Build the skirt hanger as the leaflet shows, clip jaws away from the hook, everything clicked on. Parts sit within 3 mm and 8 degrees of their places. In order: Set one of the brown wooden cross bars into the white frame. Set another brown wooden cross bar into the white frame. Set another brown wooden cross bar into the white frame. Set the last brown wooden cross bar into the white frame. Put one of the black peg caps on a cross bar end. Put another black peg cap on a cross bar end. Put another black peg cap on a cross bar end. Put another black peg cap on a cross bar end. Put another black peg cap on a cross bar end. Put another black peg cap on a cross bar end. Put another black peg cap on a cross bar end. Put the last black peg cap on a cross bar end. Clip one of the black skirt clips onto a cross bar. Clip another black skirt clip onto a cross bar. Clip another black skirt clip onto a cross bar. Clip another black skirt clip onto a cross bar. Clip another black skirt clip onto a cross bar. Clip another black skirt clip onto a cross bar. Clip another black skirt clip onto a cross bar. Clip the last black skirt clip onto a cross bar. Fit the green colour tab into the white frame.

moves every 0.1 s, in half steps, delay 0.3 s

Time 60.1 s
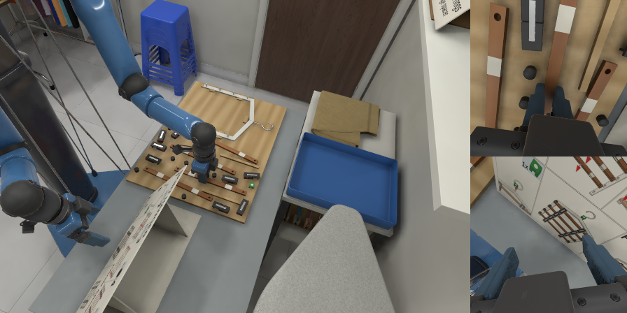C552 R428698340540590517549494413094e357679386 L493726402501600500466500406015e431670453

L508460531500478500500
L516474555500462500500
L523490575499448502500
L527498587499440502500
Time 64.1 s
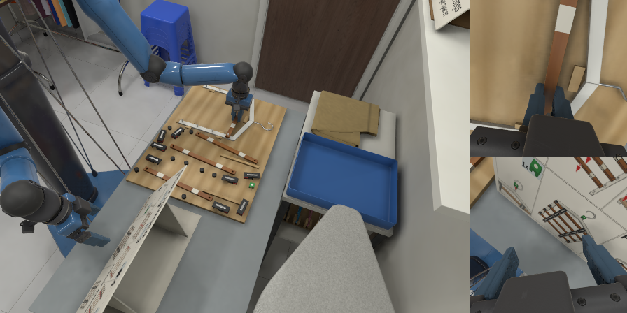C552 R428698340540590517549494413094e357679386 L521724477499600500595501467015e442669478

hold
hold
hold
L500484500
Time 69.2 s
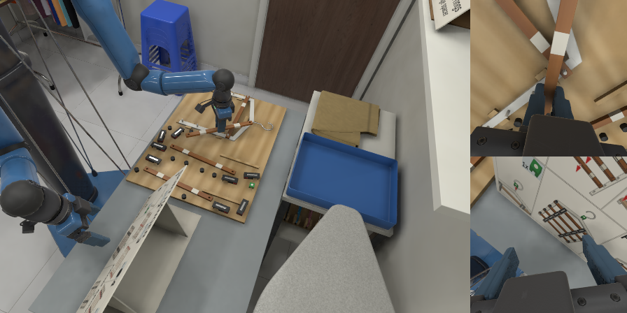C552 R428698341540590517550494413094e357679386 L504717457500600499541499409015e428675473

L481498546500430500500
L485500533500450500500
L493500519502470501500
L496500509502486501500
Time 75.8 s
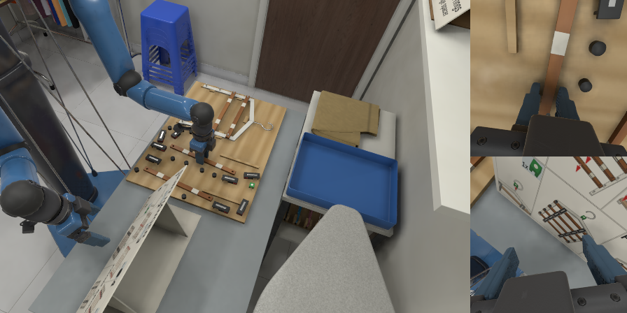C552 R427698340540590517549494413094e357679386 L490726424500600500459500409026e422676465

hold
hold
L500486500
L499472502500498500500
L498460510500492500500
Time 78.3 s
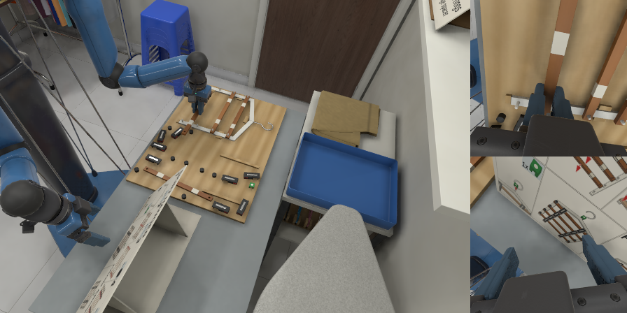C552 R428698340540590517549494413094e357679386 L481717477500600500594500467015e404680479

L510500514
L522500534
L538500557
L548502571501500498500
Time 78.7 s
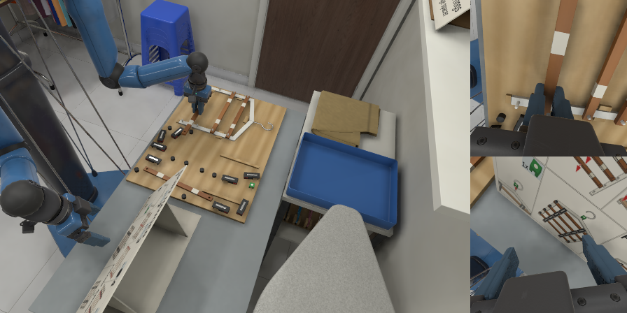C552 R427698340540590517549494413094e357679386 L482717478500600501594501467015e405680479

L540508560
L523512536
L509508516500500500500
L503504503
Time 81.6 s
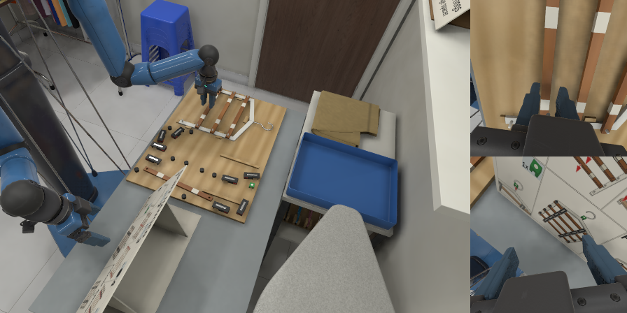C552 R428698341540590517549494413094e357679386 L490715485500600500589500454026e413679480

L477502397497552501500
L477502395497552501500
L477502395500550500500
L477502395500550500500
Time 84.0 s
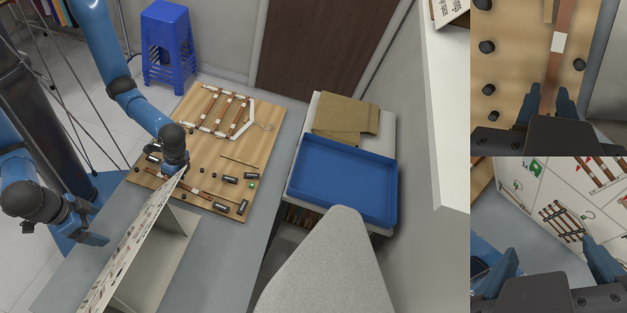C552 R427698340540590517549494413094e357679386 L471723395500600500458500409026e419675456

L500498500500500500474
hold
hold
hold
hold
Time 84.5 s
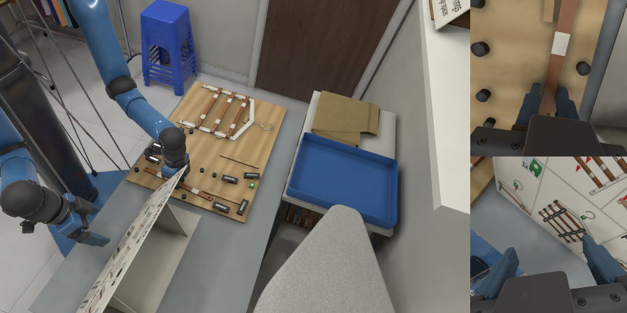C552 R427698340540590517549494413094e357679386 L471726396500600500458500409026e419675456

hold
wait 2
L500484500
L499466504500498500500
L498458516500490500500
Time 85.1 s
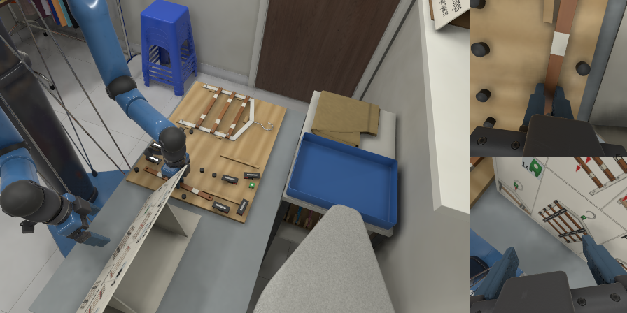C552 R427698340540590517549494413094e357679386 L471726396500600500458500409015e419675456

L497460537500480500500
L496474567500464500500
L496492590502450501500
L494500602502444501500
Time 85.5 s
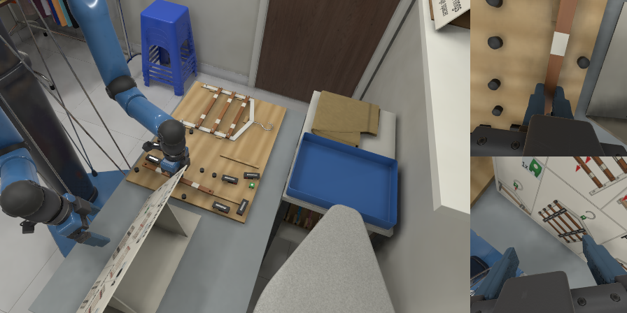C552 R428698340540590517550494413094e357679386 L470719398500600500463500407015e418675457

L495500605500444500500
L495500605500444500500
L495500605502442501500
L495502605503442499500
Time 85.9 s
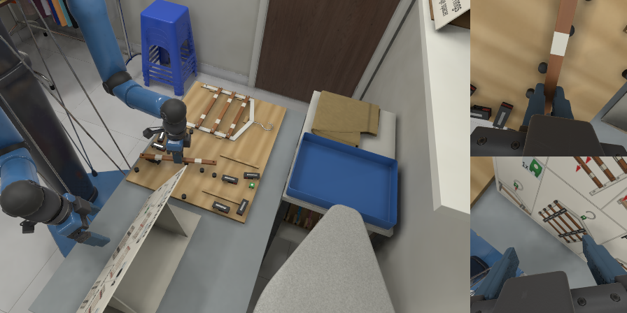C552 R428698341540590517550494413094e357679386 L469717421500600499505499400015e410679470

L495502605503442499500
L495500605500442500500
L495500605500442500500
L495500605502442501500
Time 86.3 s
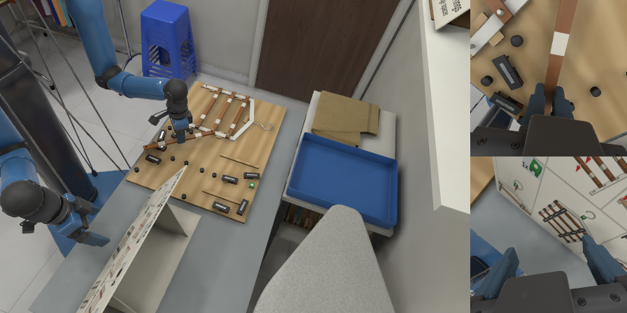C552 R428698340540590517550494413094e357679386 L468717441500600500543499410015e402680478

L495500605503442499500
L496500601503446499500
L496500590502452501500
L499500566502464501500
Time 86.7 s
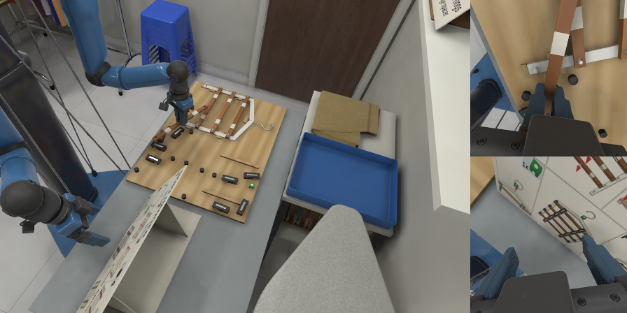C552 R427698341540590517550494413094e357679386 L467717464500600499578499437015e392680481

L499500542502478501500
L501500520502490501500
hold
L500500500
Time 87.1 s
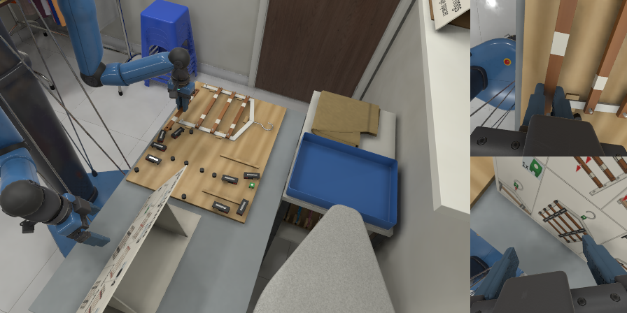C552 R427698341540590517550494413094e357679386 L466717481500600499594500465015e389679479

hold
L501500503
L510500514
L522500532
L538500557
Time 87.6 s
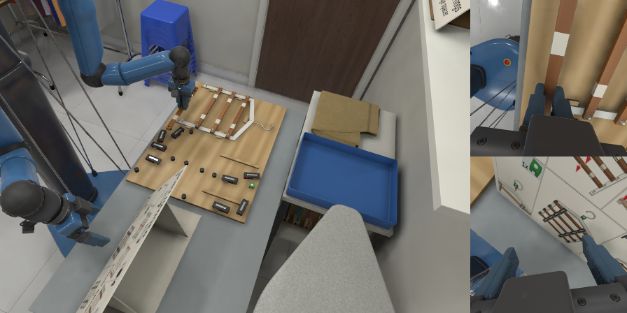C552 R427698340540590517550494413094e357679386 L466717483500600500594500467015e389679479

L547502573
L540508560
L523512536
L509508516
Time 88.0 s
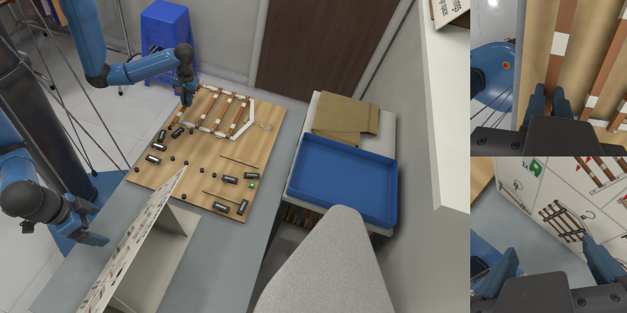C552 R427698340540590517549494413094e357679386 L472717492500600500594500467015e398680479

L503504503
L500504500
L500508500
L500510500
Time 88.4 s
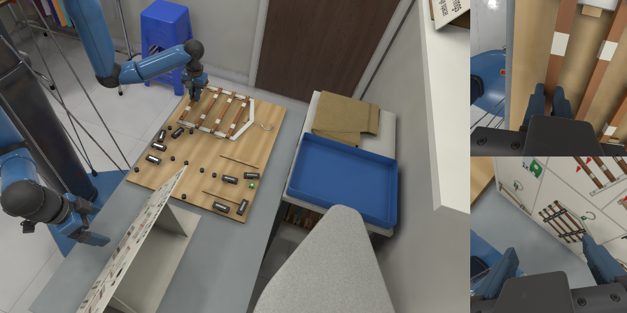C552 R428698341540590517550494413094e357679386 L477719499500600500594500467015e401680480

L500510500
L500506500501500498500
hold
hold
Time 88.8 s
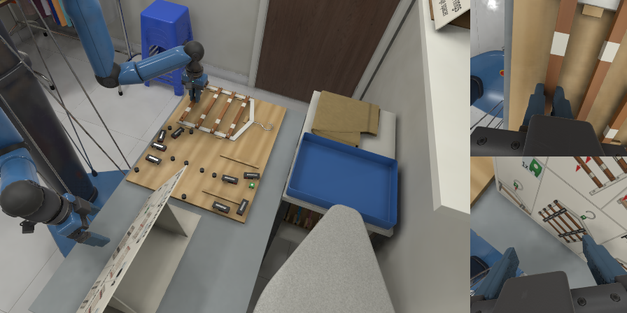C552 R428698340540590517549494413094e357679386 L477721499500600500594500467015e401680480

hold
L500506500
L500514500
L500514500
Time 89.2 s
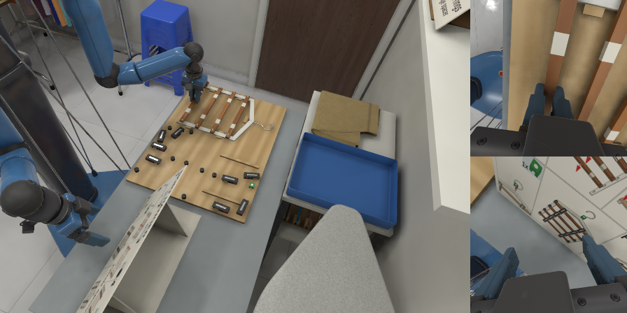C552 R427698340540590517549494413094e357679386 L477722499501600500594499467015e400680480

L498508499500500500511
hold
L500502500
hold
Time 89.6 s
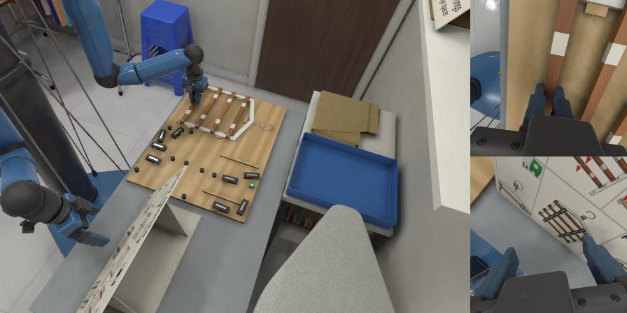C552 R428698341540590517549494413094e357679386 L477724499501600500594499467015e400680480

hold
hold
hold
hold
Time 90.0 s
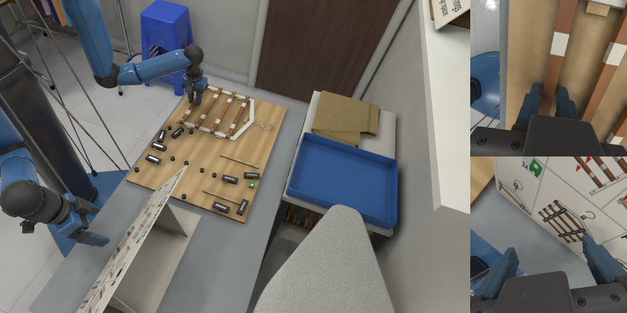C552 R428698340540590517549494413094e357679386 L477724499501600500594500467026e400680480

L500484500
L497468497
L489460483500504500500
L479460464499510502500
L465476440499516502500
L452494418500520500500
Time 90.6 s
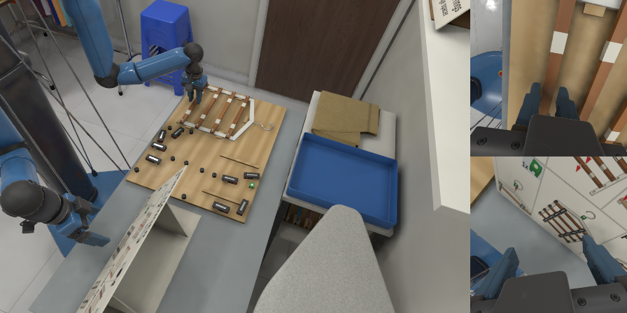C552 R428698341540590517549494413094e357679386 L476721499501600500594499467026e400680480

L444502404500524500500
L442504399499526502500
L446506405497524501500
L452506416497522501500
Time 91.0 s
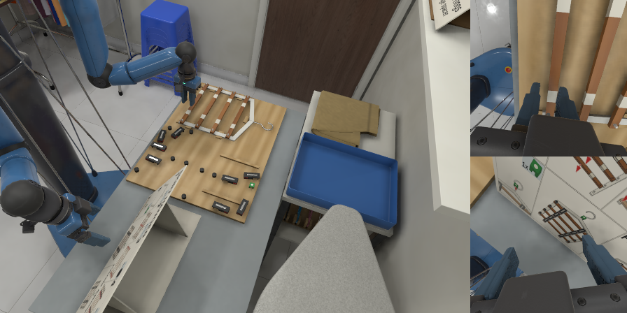C552 R428698341540590517549494413094e357679386 L469716486500600501590500457026e393680479

L463504439497516501500
L478504462498510499500
L492502482
hold
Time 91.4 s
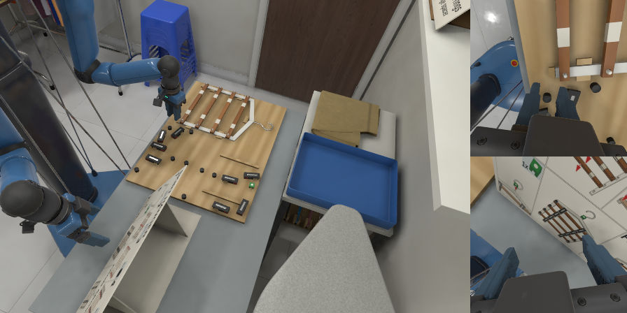C552 R427698340540590517549494413094e357679386 L458717466500600501581500441026e382678483

L498500499499500502500
hold
hold
L501518498
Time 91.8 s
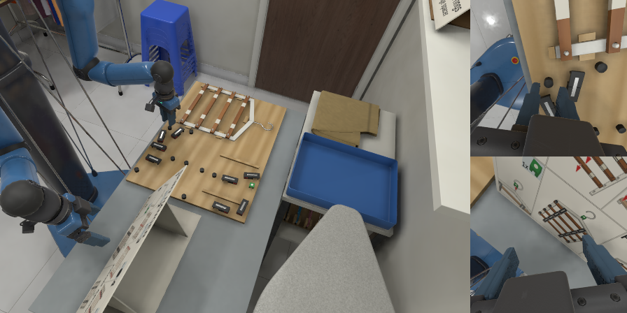C552 R427698340540590517550494413094e357679386 L455717461501600500578500438026e381678485

L503534499
L502540501
L500536500
L500522500
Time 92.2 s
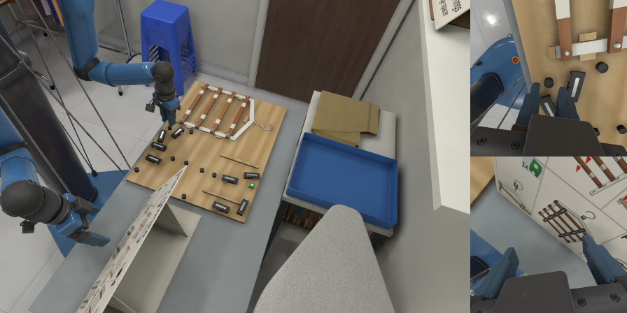C552 R427698340540590517549494413094e357679386 L455719460500600500578500438026e381678485

hold
hold
L500498500498498499474
hold
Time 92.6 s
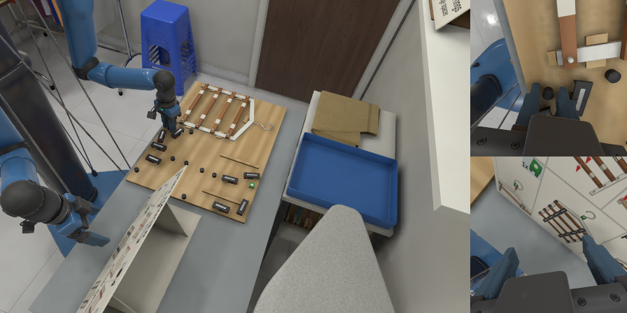C552 R428698341540590517549494413094e357679386 L455726460499600500578501437026e380678486

L500500500500500500500
hold
hold
hold
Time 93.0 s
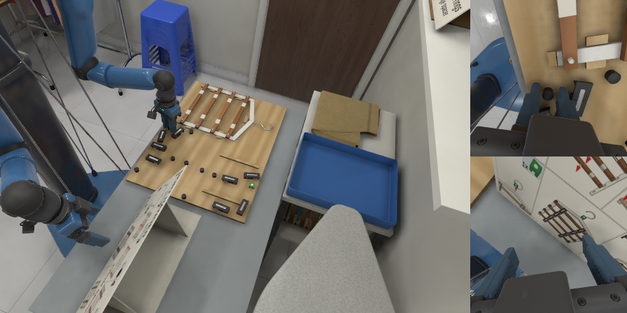C552 R427698340540590517549494413094e357679386 L455726460500600499579500438026e379678486

hold
hold
L500482500
L501464503
L517454511
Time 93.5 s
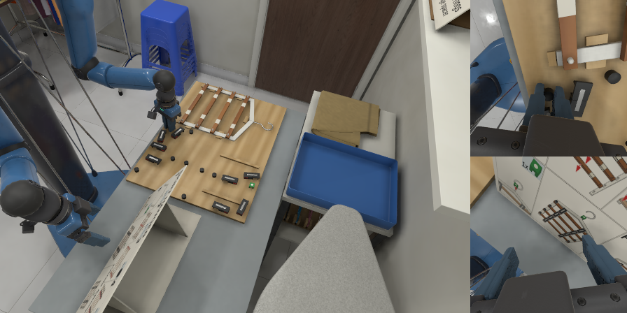C552 R427698340540590517549494413094e357679386 L455726460500600500578500438015e380678486

L538454525
L567472544
L591490560
L604498569503500499500
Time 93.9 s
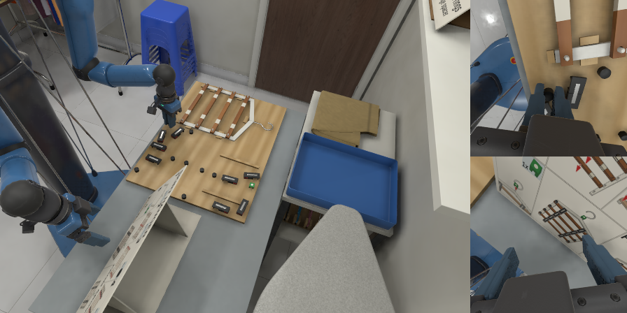C552 R427698341540590517550494413094e357679386 L456719461500600499578500438015e382678484

L609500573
L611500574
L612500572
L612500572
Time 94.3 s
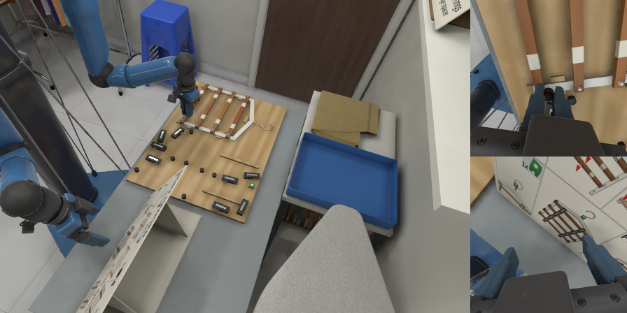C552 R427698340540590517549494413094e357679386 L474716473500600499578500438015e398680479

L612500572
L612500572
L610500571
L604498569
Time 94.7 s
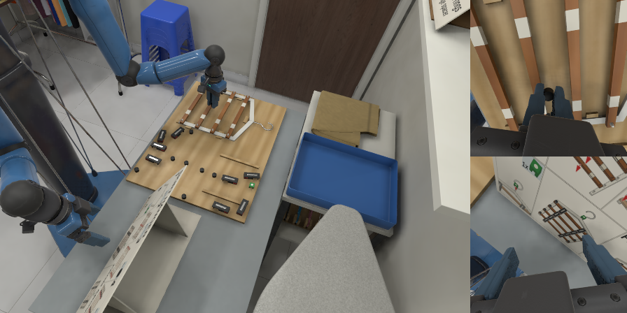C552 R427698340540590517549494413094e357679386 L502716492500600500578500438015e428675483

L595498561
L571500544
L543500527
L519500511
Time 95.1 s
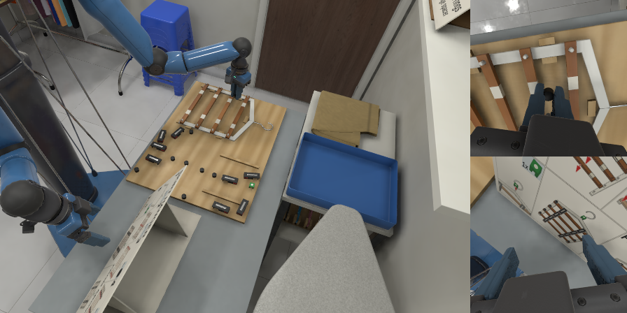C552 R428698341540590517549494413094e357679386 L523716505500600500578500438015e445667489

hold
hold
hold
hold
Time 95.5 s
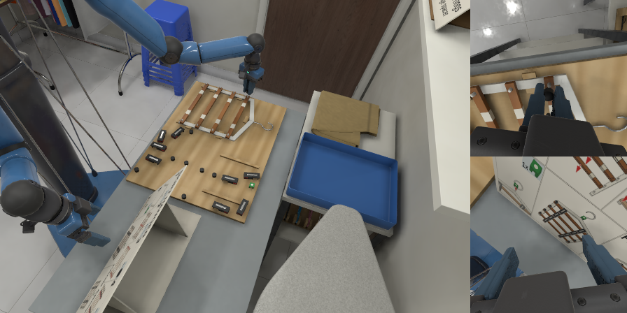C552 R428698341540590517550494413094e357679386 L534716512500600500578500438015e456659493

L501506498
L501512498
L503514499
L500514500
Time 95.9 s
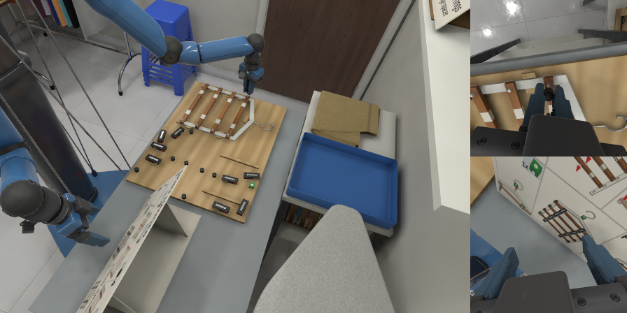C552 R428698341540590517550494413094e357679386 L533716512500600500578500438015e455659493

L500516500
L500518500
L500516500
L500514500
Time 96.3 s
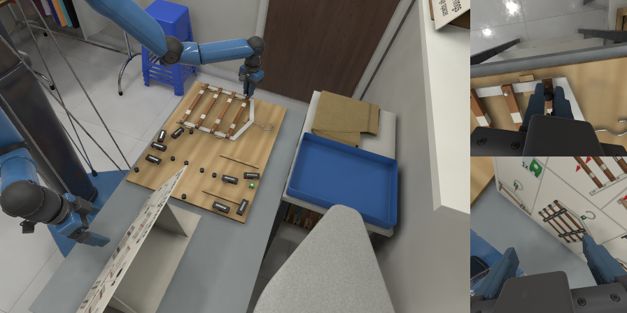C552 R428698340540590517549494413094e357679386 L534719512500600500578500438015e456659493

L500512500
L498518499
hold
hold
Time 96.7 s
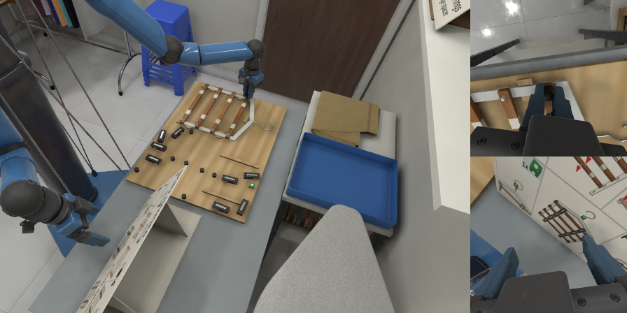C552 R427698340540590517550494413094e357679386 L534722512500600500578500438015e456658493

L500508500
L500502500499500502511
hold
hold
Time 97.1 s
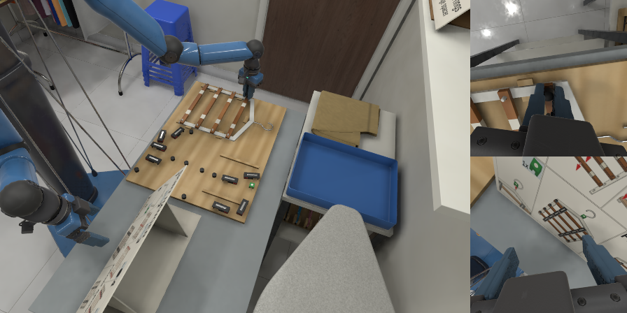C552 R427698340540590517549494413094e357679386 L534722512501600500578500438015e456658493

hold
hold
L498498499
L498498499
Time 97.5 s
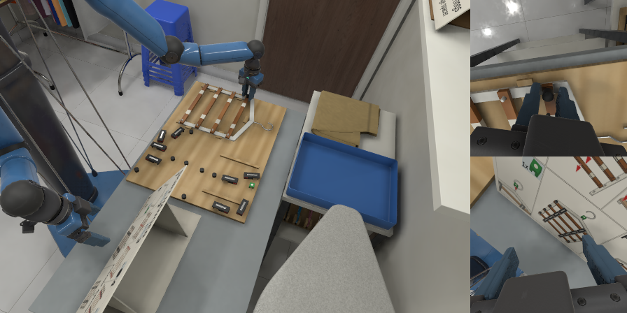C552 R427698340540590517549494413094e357679386 L534722512500600500578500438026e456658493

hold
hold
L500486500
L500472496500502500500
L493468478500504500500
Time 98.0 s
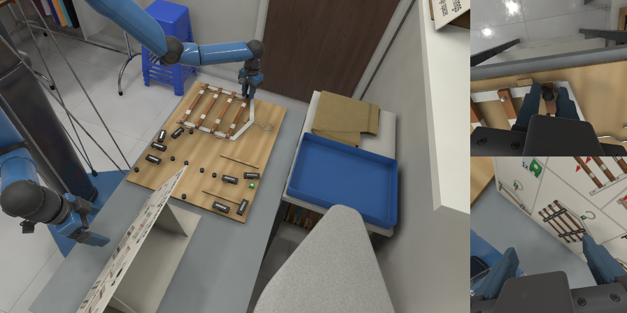C552 R428698340540590517549494413094e357679386 L534722512500600500578500438026e456658493

L485474454500508500500
L479484426500514500500
L471496401500518500500
L466502391500518500500
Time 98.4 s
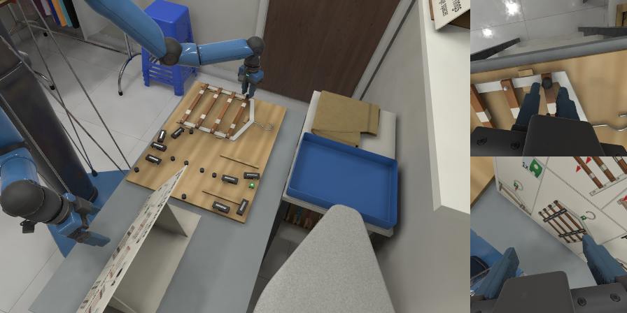C552 R428698341540590517549494413094e357679386 L532716507500600500576500435026e454661491

L465502389499518502500
L467502387499520502500
L467504387500520500500
L467502389500520500500
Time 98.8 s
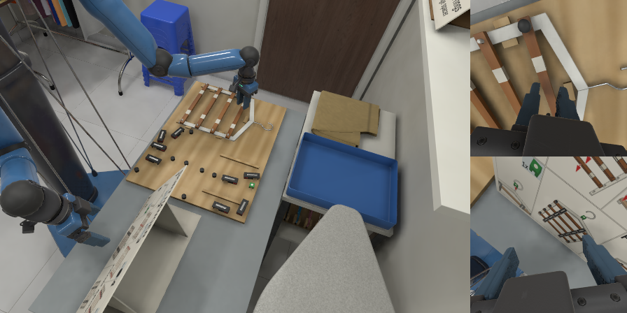C552 R428698340540590517549494413094e357679386 L526716487501600501568500427026e447666483

L465502389497520501500
L466502387497520501500
L467502389500518500500
L467502387500518500500
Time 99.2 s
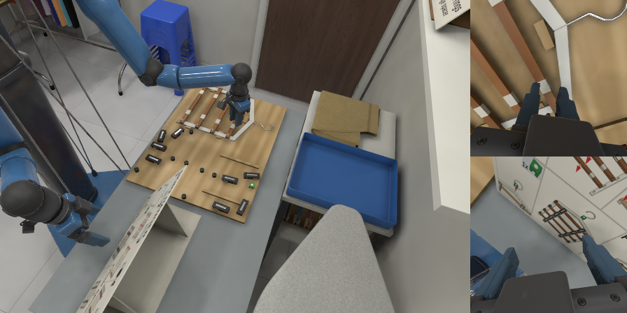C552 R428698341540590517550494413094e357679386 L519716462500600501556500417026e441669474

L467502387497520501500
L467502389497520501500
L467502389500520500500
L468500396500518500500
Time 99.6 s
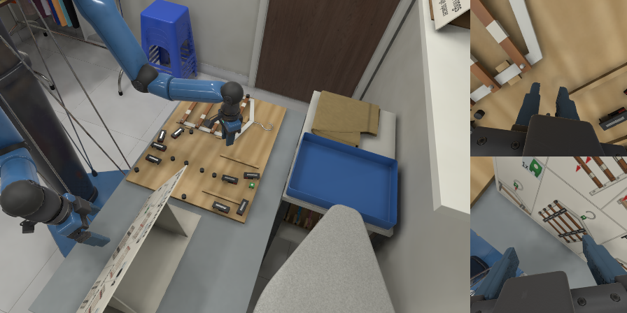C552 R428698340540590517549494413094e357679386 L511717437500600501543501410026e437670466

L472500408498516499500
L482500435498512499500
L489500462499508502500
L496500482
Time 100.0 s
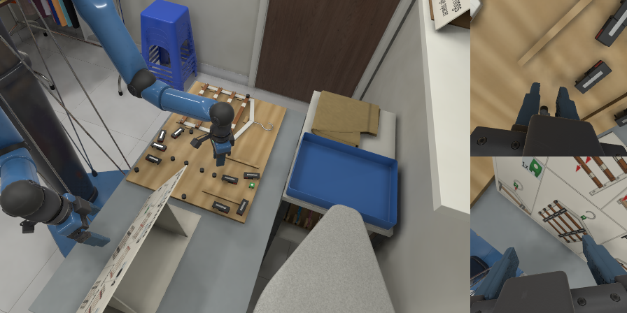C552 R428698340540590517549494413094e357679386 L504717414500600501530501405026e437668456

hold
hold
hold
L497516501498498499500
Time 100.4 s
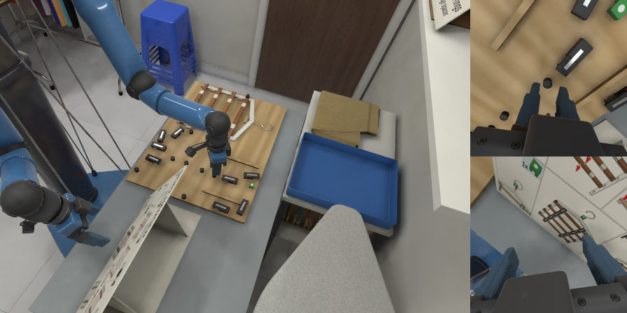C552 R428698340540590517549494413094e357679386 L502717406500600501525501403026e438667452

L497532503
L497538503
L499534502
L500522500
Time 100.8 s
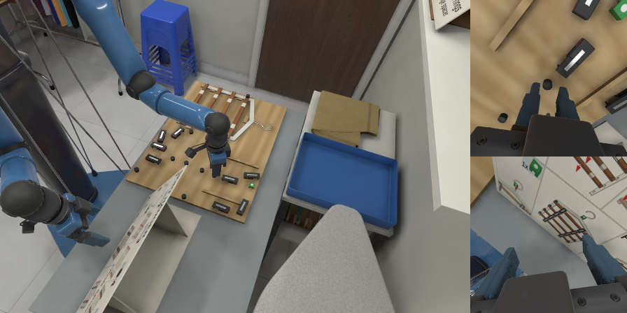C552 R427698340540590517549494413094e357679386 L502720406500600500526500403026e437667452

hold
hold
L500498500501500498474
hold
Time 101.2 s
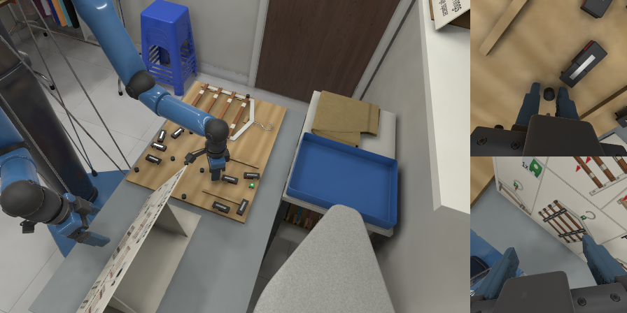C552 R428698340540590517549494413094e357679386 L502726406500600500526500403026e436667453

hold
hold
hold
hold
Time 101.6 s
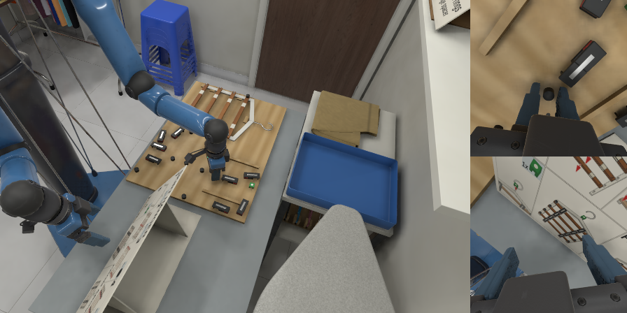C552 R427698340540590517549494413094e357679386 L502726406501600500526500403025e436668453

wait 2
L500482500
L501466503
L504456518
L509454540
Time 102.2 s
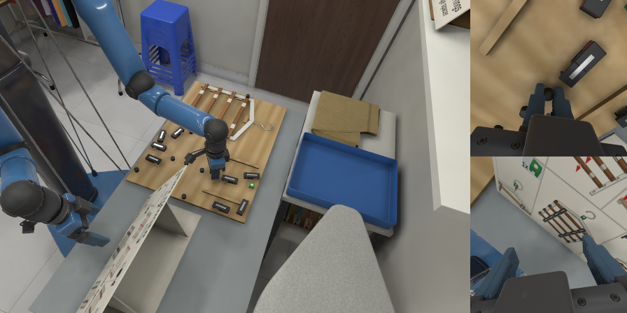C552 R428698340540590517549494413094e357679386 L502726406500600500526500403015e436668453

L516470572
L523490603
L528500619
L529500622
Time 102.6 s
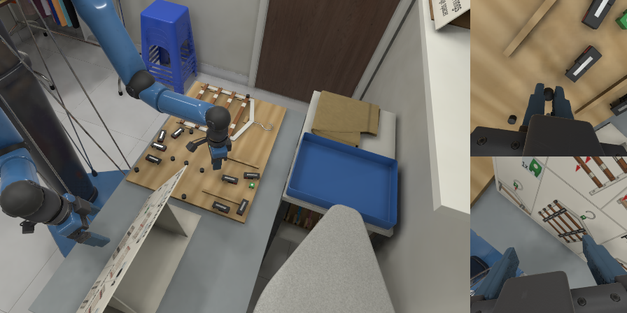C552 R427698340540590517550494413094e357679386 L503716412501600500526499403015e436668455

L527500615
L525500603
L519500575
L510500547
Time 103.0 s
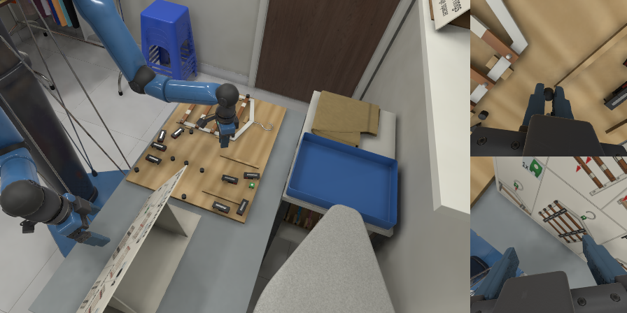C552 R428698341540590517550494413094e357679386 L509716438501600499526499403015e435671465

L505500521
hold
hold
L500498500499500502500
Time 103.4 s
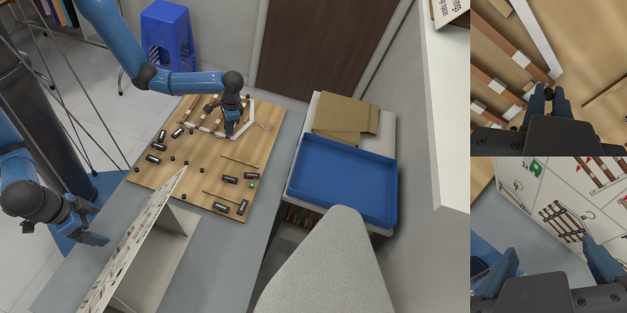C552 R428698341540590517549494413094e357679386 L513716453501600500526500403015e436672471

hold
L500500500
hold
L498506499
